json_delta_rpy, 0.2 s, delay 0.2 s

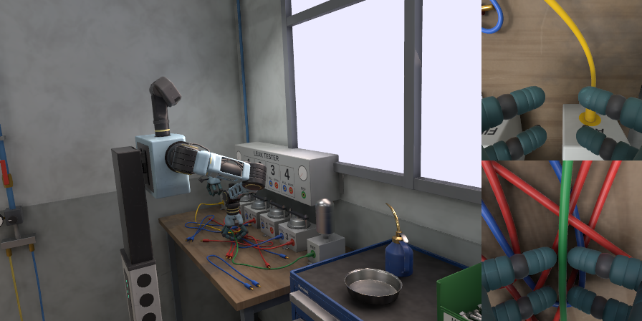R 344 8 6, 0 -1 -100, -97 25 0, 7, tips 19 -11 109, 19 12 109, -19 12 109, -19 -12 109. L 442 479 101, 0 0 -100, 0 100 0, 23, tips 19 19 109, 19 -20 109, -19 -20 109, -19 20 109. Base. Camera -317 -1503 674, 42 89 -17, 89 -44 -7

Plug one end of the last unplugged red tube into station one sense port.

{"right": {"grip": 0.00, "thumb": {"thumb_x": 0.0, "thumb_y": -1.3, "thumb_z": 0.0}, "index": {"index_x": 0.0, "index_y": 1.6, "index_z": 0.0}, "middle": {"middle_x": 0.0, "middle_y": 0.0, "middle_z": -0.9}, "ring": {"ring_x": 0.0, "ring_y": 1.2, "ring_z": -0.1}}, "left": {"grip": 0.20}}
